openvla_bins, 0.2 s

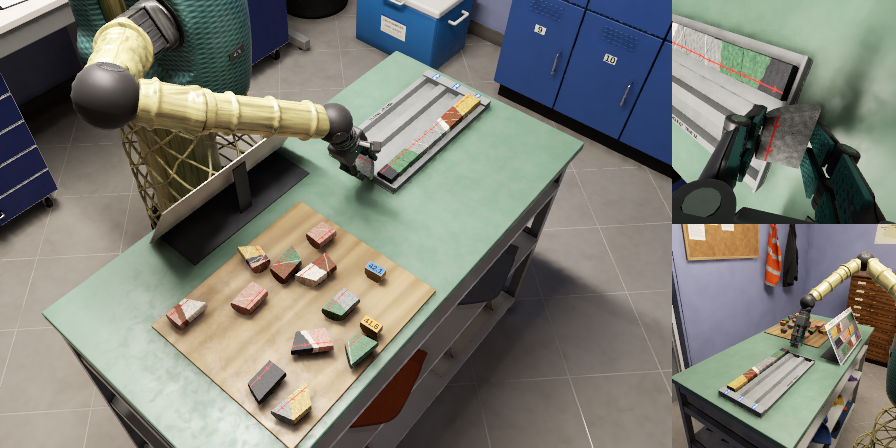R 62 -153 1592, 30 29 91, -53 84 -10, 47. Base. Camera 1210, 0 -64 -77

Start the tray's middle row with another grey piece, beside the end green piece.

130 118 127 109 109 100 90 128 128 128
